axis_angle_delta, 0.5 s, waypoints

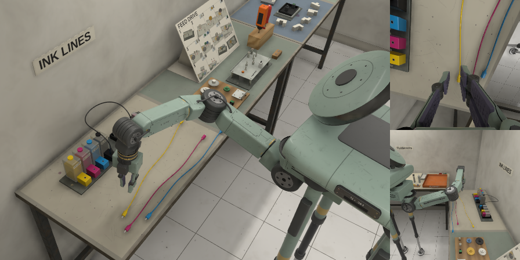R 608 413 105, 4 5 -100, -91 -42 -6, 21. Base. Camera -79 922 1192, 45 -56 -70, -74 -67 6

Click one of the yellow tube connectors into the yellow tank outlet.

position: -2.4 3.4 -2.8; rotation: 0.59 0.69 -0.42 8.3
base: 0.0 0.0 0.0
